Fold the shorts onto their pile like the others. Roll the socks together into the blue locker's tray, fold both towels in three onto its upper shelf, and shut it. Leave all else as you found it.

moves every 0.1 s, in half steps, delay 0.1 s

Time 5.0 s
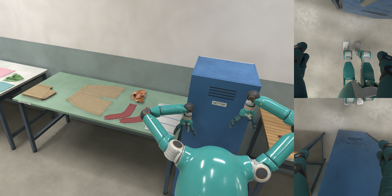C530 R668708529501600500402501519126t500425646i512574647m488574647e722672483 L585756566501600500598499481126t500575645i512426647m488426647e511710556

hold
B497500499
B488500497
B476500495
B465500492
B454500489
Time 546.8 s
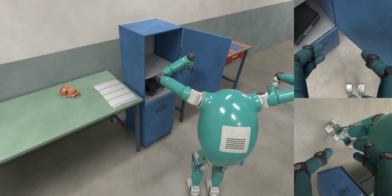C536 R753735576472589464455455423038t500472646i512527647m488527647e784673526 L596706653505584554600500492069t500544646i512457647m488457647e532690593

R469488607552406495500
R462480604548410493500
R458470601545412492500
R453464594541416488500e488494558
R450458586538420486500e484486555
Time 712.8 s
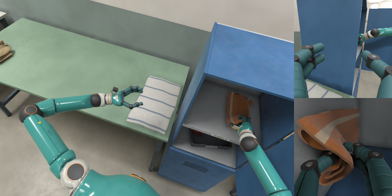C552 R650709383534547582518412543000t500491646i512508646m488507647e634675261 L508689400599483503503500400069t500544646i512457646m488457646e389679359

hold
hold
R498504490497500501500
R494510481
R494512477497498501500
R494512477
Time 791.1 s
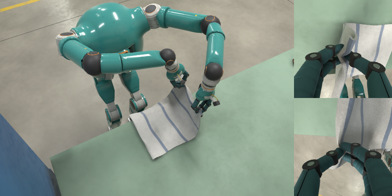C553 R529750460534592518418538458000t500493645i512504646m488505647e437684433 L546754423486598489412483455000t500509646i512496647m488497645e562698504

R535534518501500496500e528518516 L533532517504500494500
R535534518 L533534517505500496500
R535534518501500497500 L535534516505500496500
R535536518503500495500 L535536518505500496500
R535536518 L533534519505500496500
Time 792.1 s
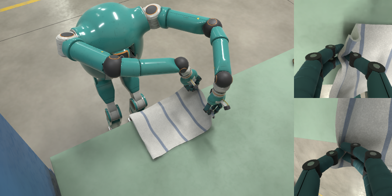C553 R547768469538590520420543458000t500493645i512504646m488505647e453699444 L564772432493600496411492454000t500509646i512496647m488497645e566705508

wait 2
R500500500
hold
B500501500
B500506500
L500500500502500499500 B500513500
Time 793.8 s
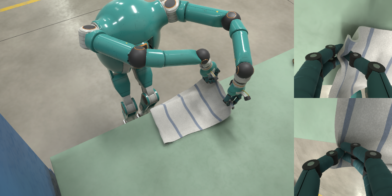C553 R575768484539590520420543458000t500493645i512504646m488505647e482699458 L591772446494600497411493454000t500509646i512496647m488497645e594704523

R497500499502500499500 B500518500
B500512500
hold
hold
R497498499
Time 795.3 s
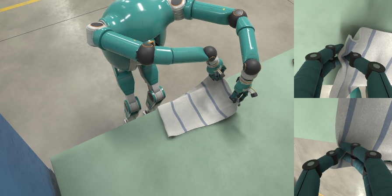C553 R581768487539590520420544459000t500493645i512504646m488505647e486699461 L597772449494600497411493454000t500509646i512496647m488497645e599704525

hold
hold
hold
hold
R487478494 L487480494497500503500
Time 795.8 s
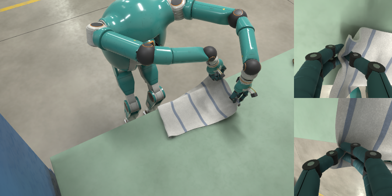C553 R581768487539590520420544459000t500493645i512504646m488505647e486699461 L597772449494600497411493454000t500509646i512496647m488497645e599704525

R473458488499500503500 L475460487495500504500
R467448483 L470448485493500504500
R468452485499500503500 L468452487494500506500
R470452485499500504500 L472452486494500506500
R470450485 L472452486496500506500
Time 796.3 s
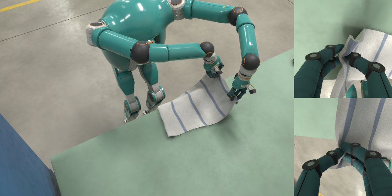C553 R573755483537591519419542459000t500493645i512504646m488505647e479690456 L590759445489599491412486455000t500509646i512496647m488497645e599700525

R468450485499498503500 L470452485496500506500
R467450483 L470452485494500506500
R470450485499500503500 L470452485493500504500
R470452485499500504500 L472452486493498504500
R468452485499500504500 L470454487494500506500
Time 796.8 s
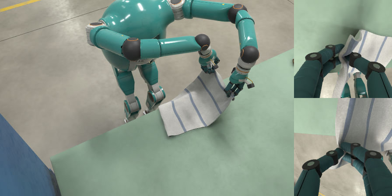C553 R564742478535592518418539458000t500493645i512504646m488505647e471681452 L582746441484598485413479455000t500509646i512496647m488497645e597696524

R468452485499500503500 L470452485494500506500
R465452482497500503500 L467452481494500506500
R460454479497500503500 L462454481494500508500
R458452480496500501500e462468493 L462454479493500511500
R458450480e461466496 L462452479493500511500
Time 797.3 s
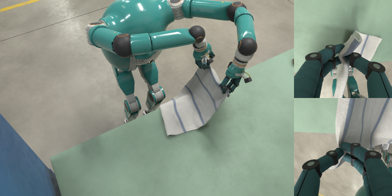C553 R554729473533593515417536457000t500493645i512504646m488505647e461673450 L572733436477595479415470457000t500509646i512496647m488497645e594692521

R458452480496500501500 L460452481492500509500
R457454478 L460454479490498509500
R458452480497500503500e477490493 L460454479491498511500e486480490
R460452479497500503500e464478499 L462454479493500511500
R459452478 L462452481492500509500
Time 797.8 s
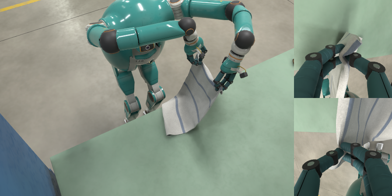C553 R543716467532594512417534456000t500493645i512504646m488505647e451667448 L561720430469591473418460459000t500509646i512496647m488497645e590687518

R458452480496500501500 L460452479492500509500
R458456480 L460456479492500509500
R458452480496500501500 L462454479490498509500
R458452480496500501500 L462454479491498511500
R460454479496500501500 L462454481493500511500
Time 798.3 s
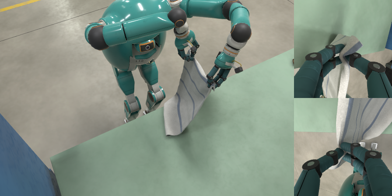C553 R531703461531595509416532455000t500493645i512504646m488505647e440662448 L550707424461585465423450462000t500509646i512496647m488498645e585683514

R462456479 L462456481492500509500
R462460481497500499500 L465462482492500509500
R463464483 L465464482492500509500
R463464485499500498500 L467464481492500509500
R463464483499500498500 L465464482492500509500
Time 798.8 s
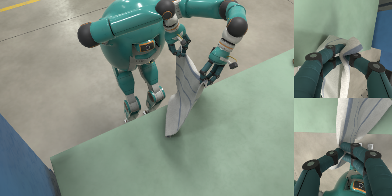C553 R522693456532595507417532455000t500493645i512504646m488505647e431660449 L541697419455580460427442465000t500509646i512496647m488498645e580681510

R462464481497502499500e469488508 L467464483494498508500
R465464482497502499500 L465464484494498508500
R465464484497500499500 L467464483492500509500
R465462482499500496500 L465464482492500509500
R462464481 L467464481492500509500
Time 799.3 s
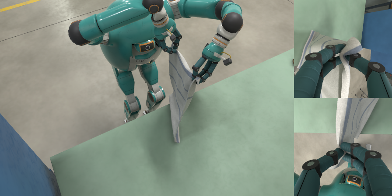C553 R511682451534594505417533455000t500493645i512504646m488505647e423658450 L530686414449573455432433469000t500509646i512496647m488498645e574678506

R462464481497500499500 L467464481492500509500
R465464482497500499500 L467464481492498509500
R463464485497500499500 L465464482492498509500
R465466484499500498500 L467468483492500509500
R480478490499500498500 L482480489
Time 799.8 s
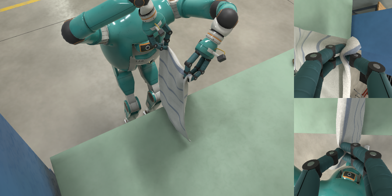C553 R502673446536593504418534455000t500493645i512504646m488505647e417657451 L522678410444566451438427472000t500509646i512496647m488498645e567675503

hold
hold
L501500502
R498500501
hold
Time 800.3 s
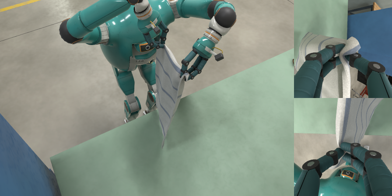C553 R501671445536593504418534455000t500493645i512504646m488505647e417657451 L520676409443565450439426474000t500509646i512496647m488498645e566675502

hold
hold
hold
hold
hold
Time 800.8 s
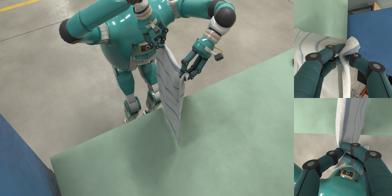C553 R501671445536593504418534455000t500493645i512504646m488505647e417657451 L520676409443565450439426474000t500509646i512496647m488498645e566675502

hold
hold
hold
hold
hold
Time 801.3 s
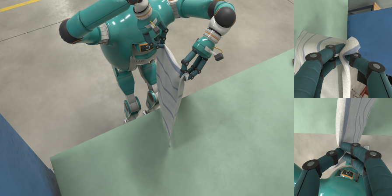C553 R501671445536593504418534455000t500493645i512504646m488505647e417657451 L520676409443565450439426474000t500509646i512496647m488498645e566675502

hold
hold
hold
hold
hold
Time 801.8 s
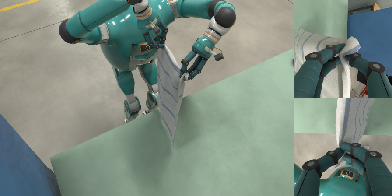C553 R501671445536593504418534455000t500493645i512504646m488505647e417657451 L520676409443565450439426474000t500509646i512496647m488498645e566675502

hold
hold
hold
hold
hold
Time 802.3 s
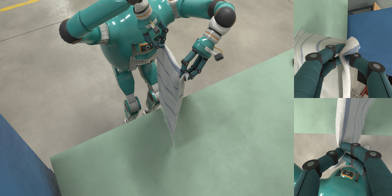C553 R501671445536593504418534455000t500493645i512504646m488505647e417657451 L520676409443565450439426474000t500509646i512496647m488498645e566675502

hold
hold
hold
hold
hold
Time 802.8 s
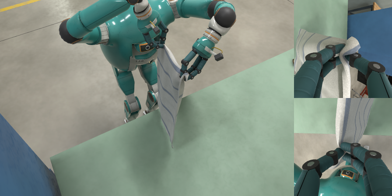C553 R501671445536593504418534455000t500493645i512504646m488505647e417657451 L520676409443565450439426474000t500509646i512496647m488498645e566675502

hold
hold
hold
hold
hold
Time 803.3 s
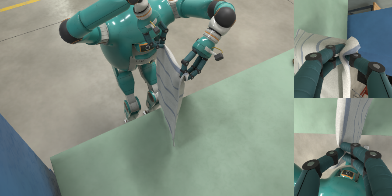C553 R501671445536593504418534455000t500493645i512504646m488505647e417657451 L520676409443565450439426474000t500509646i512496647m488498645e566675502

hold
hold
hold
hold
hold
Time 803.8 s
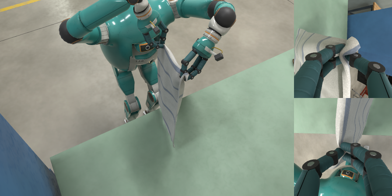C553 R501671445536593504418534455000t500493645i512504646m488505647e417657451 L520676409443565450439426474000t500509646i512496647m488498645e566675502

hold
hold
hold
hold
hold
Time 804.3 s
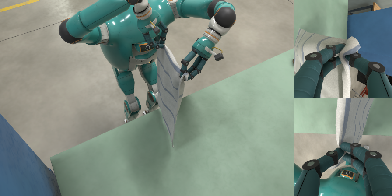C553 R501671445536593504418534455000t500493645i512504646m488505647e417657451 L520676409443565450439426474000t500509646i512496647m488498645e566675502

hold
hold
hold
hold
R521516506 L521514506504498492500
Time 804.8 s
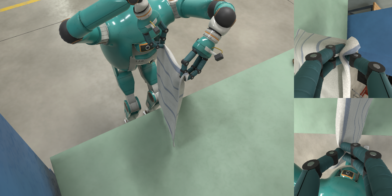C553 R501671445536593504418534455000t500493645i512504646m488505647e417657451 L520676409443565450439426474000t500509646i512496647m488498645e566675502

R542530514e521498500 L540528512506498487500
R552528519 L550526517508500487500
R549516522501500497500 L549518522507500489500
R547512522503500497500 L545512523508500491500
R545512523503500497500 L543514524508502493500
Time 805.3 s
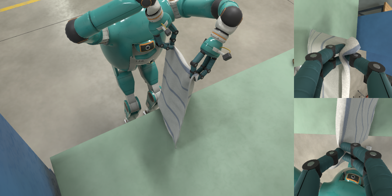C553 R514677451537593505418535455000t500493645i512504646m488505647e425657451 L533682414451574455431435468000t500509646i512496647m488498645e571675506

R547514522503500497500 L545514523508502491500
R547514522503500497500 L547514522508500491500
R547514522 L545512523508500491500
R547514522501500497500 L545514523508502491500
R545512523503498497500 L545514521508502491500
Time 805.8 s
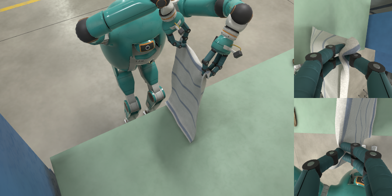C553 R527681457539592507419538456000t500493645i512504646m488505647e434657452 L546686421457581461426443464000t500509646i512496647m488498645e576675509

R545512523503498497500e534498508 L545514521508500491500
R547514522503500497500e535496510 L545512521508500491500
R545516523503500497500 L545514523508500491500
R540528519 L538526519508500491500
R534538514502500499500 L530540515508502491500
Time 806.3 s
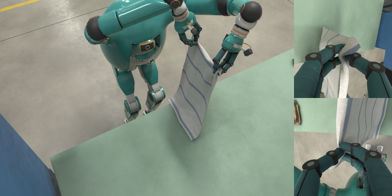C553 R538686463541591510420541456000t500493645i512504646m488505647e444657453 L557690426463586466422451461000t500509646i512496647m488498645e579676512

R530546513504500499500 L528546514508502491500
R530546513 L528546514506500492500
R530546515502498499500 L528546514506500492500
R530546515502500499500 L528546514508500491500
R530548515504500499500 L528546514508500491500
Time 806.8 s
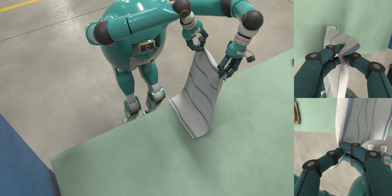C553 R547700468541590513420542457000t500493645i512504646m488505647e450662452 L566704431470591472418461458000t500509646i512496647m488498645e585681515

R530546513 L528546514508500491500
R530546513502500499500 L528544514506502492500e514506512
R530544515504500499500 L528544514506502492500
R530544513e526516502 L528544514506500492500
R530544513502500499500e527514504 L528546514508500491500
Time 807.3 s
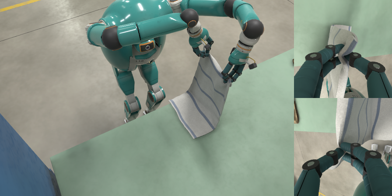C553 R555712472541590515421544458000t500493645i512504646m488505647e457667451 L573717434477595478415470457000t500509646i512496647m488498645e589684519

R530546515502498499500e528520501 L530546515508500491500
R530546513504498499500e528520501 L528544514506500492500
R530548513504500499500e528520503 L528548514508500493500
R528542514e526522502 L525542513508500491500
R517526507e517516501 L517526507
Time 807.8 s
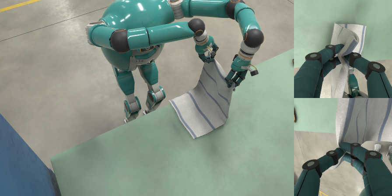C553 R562724475541589518421545458000t500493645i512504646m488505647e464673452 L580728438484597484413479455000t500509646i512496647m488498645e592688521

Re504504501
hold
hold
hold
R501500502
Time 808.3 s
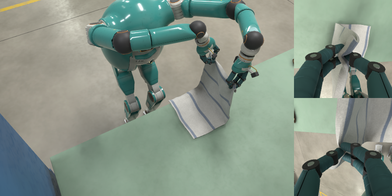C553 R563725475542589517421545458000t500494645i512504646m488505647e465673452 L581729438485598484413479455000t500509646i512496647m488498645e593688521

hold
hold
hold
hold
hold
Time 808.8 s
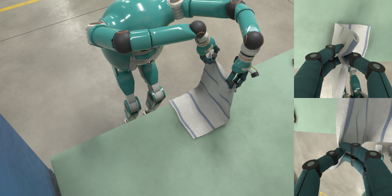C553 R563725476542589517421545458000t500494645i512504646m488505647e465673452 L581729438485598484413479455000t500509646i512496647m488498645e593688521

hold
hold
hold
hold
hold
hold
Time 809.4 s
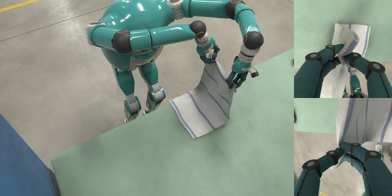C553 R563725476542589517421545458000t500494645i512504646m488505647e465673452 L581729438485598484413479455000t500509646i512496647m488498645e593688521

hold
hold
R513518506502500499500 L513518508503500497500
R525534511504500499500 L526534515507500496500
R532544515504500499500 L532542515507500496500
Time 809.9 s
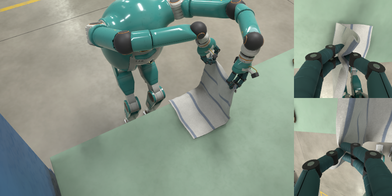C553 R567729477542589519421546459000t500494645i512504646m488505647e468676453 L585734440487598487413482455000t500509646i512496647m488498645e594689522

R532542515 L532542515507500496500
R530542513503500497500 L528542516506502494500
R528540514503498497500 L528540516506500494500
R530542513 L530542515508500493500
R530542515501500497500 L532542515508500493500
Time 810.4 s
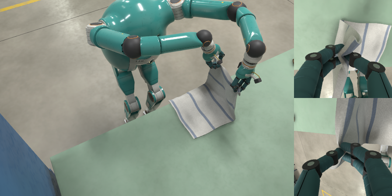C553 R575741482543588521423548459000t500494645i512504646m488505647e475683455 L593745445492600494412490454000t500509646i512495647m488498645e596694523

R530542515503500497500 L530542515506500494500
R530540513503500497500 L528540514506500494500
R527536512503500497500 L526538515506500494500
R523536512503500497500 L525536513506500492500
R522532510503500495500 L523532512505500490500
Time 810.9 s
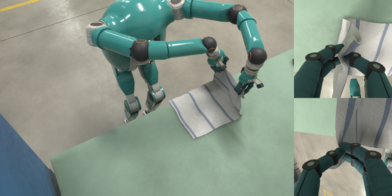C553 R582751485546586524424552460000t500494645i512504646m488505647e482692458 L601756449499600500411499454000t500509646i512495647m488498645e597698524

R523534512 L523532512505500490500
R522532510501500496500 L523532512505500490500
R518532509501500496500 L520530510505500490500
R500518500 L503518501505500490500
R480504492499500503500 L485504492503500491500
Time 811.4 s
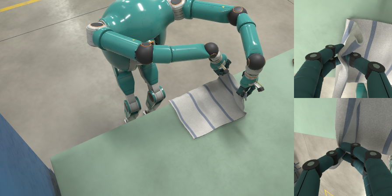C553 R586758488548584525425554461000t500494645i512504646m488505647e485697459 L605763451507600504412508454000t500509646i512495648m488498645e598700524

R472496484 L475496489504500492500
R470496485499500504500 L475496489506500492500
R472496484497500505500 L477498487504500492500
R472498486497500505500 L477498487503500491500
R470506487499500504500e479484486 L472506486505500490500
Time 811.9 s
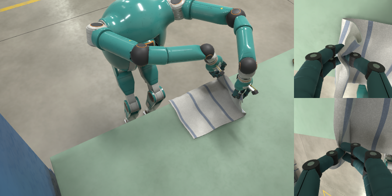C553 R578758483545587523423550460000t500494645i512504646m488505647e480694455 L599762448515599507413516454000t500509646i512495648m488498645e594699518

R465516484499500504500e478486484 L470512485506500492500
R465520482497500505500e477494482 L469516483504500492500
R467522483497500505500 L470516485504500492500
R467520483497500505500 L470516485504500492500
R467522483 L470516485504500492500
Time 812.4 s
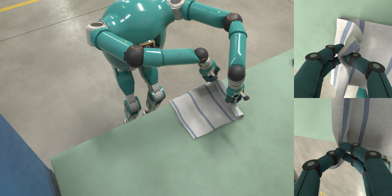C553 R568763478541589521421546459000t500494645i512504646m488505647e474692450 L590766443523597512414526455000t500509646i512495648m488498645e588701511

R470526485499500503500 L474520485504500492500
R475528489499500504500 L479524488504500492500
R480530490499500504500 L480526490503500495500
R480532490497500503500 L480524492503502495500
R477530488 L480524490503502495500
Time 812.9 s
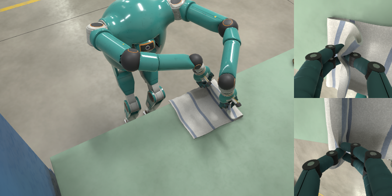C553 R561771475538590520420543458000t500494645i512504646m488505647e470694447 L584773440528595515416532457000t500509646i512495648m488498645e583704505

R479528488499500503500 L482526491503500495500
R485528492 L485524492503500495500
R491526497 L490522495
R492524496 L494520496501500497500e486502490
R492524494 L492520496501500496500e486504490
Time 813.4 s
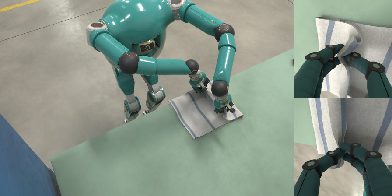C553 R558778473537591520420542458000t500494645i512504646m488505647e468697445 L581779438531594517417535457000t500509646i512495648m488498645e578707500

R490526495 L490518495
R492524496 L493520498501500497500
R497514499 L497512499
hold
R498500501 L500502500
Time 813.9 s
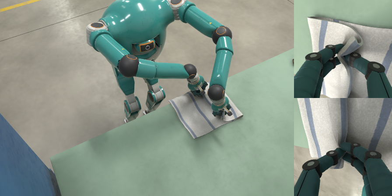C553 R556782473537591520420542458000t500494645i512504646m488505647e468699444 L580782438533593517418537457000t500509646i512495648m488497645e576709499

hold
L500500500
R503498501 L503498501
R515488506501500497500 L510490505
R525478513503500495500 L520484510501500497500
R530472515503500495500 L525480513
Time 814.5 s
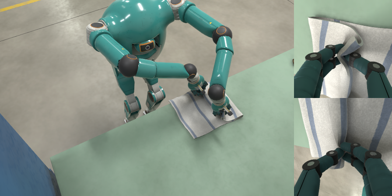C553 R559780474539590521420544459000t500494645i512504646m488505647e469699445 L582780439534593517418538457000t500509646i512495648m488497645e578708500

R530472515503500495500 L526480515501500497500
R530472515503500495500 L528478514
R530474515503500495500 L525480513501500497500
R530474515503500495500 L525480513
R530474513502500493500 L525480513501500497500
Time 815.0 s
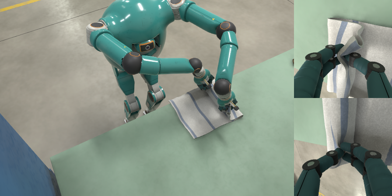C553 R567773478542588522422548460000t500494645i512504646m488505647e473698448 L588775442535592518419540458000t500509646i512495648m488497645e582704504

R530480515502500493500 L528484514
R532488515504500494500 L528492514501500497500
R533494517504500494500 L530494515
R532494515504500492500 L530496515504500499500
R532492515502500493500 L530494515503500497500
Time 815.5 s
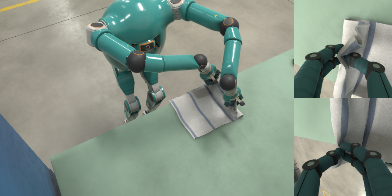C553 R575769482547585525425553461000t500494645i512504646m488505647e478700451 L596772446537591519419541458000t500509646i512495648m488497645e586702508

R533494517502500493500 L528494514
R533494517504500492500 L528494514
R530496513504500492500 L528496514501500497500
R513506506 L515506508
R497520497501500497500 L501514502501500497500
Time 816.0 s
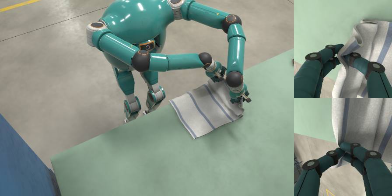C553 R584768486552581527429559462000t500494645i512504646m488505647e482703455 L604771450539590520420544459000t500509646i512495648m488497645e589702511

R489528493501502497500 L493520498501500497500
R489528493503500495500 L492520496501500496500
R489526493 L495520497503500495500
R487526494501500497500 L492518496
R483518493m500475486e488498489 L487512492
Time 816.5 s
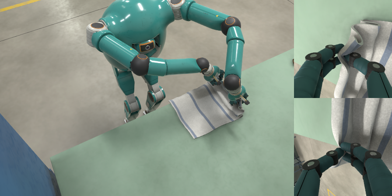C553 R581775485555579528430562463000t500494645i512504646m488505647e479708451 L602777449541588522421547460000t500509645i512495648m488497645e587705509

R475512489 L480508490
R472508486 L475506489
R474510485 L477506488
R474510485 L477506487
R473510488 L477506487
